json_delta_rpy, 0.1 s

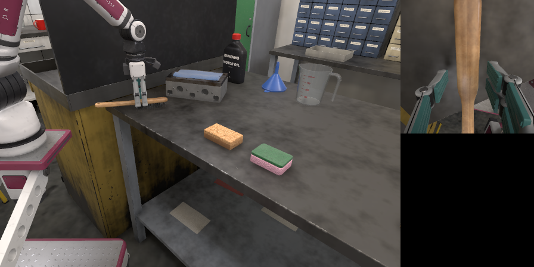R 508 -375 903, 1 0 -100, -96 -27 -1, 54. Camera -402 -585 1281, 86 -2 -50, -2 -100 1

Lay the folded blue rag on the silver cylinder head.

{"arm": {"position": {"x": 0.1, "y": 0.5, "z": -0.6}, "grip": 0.43}}
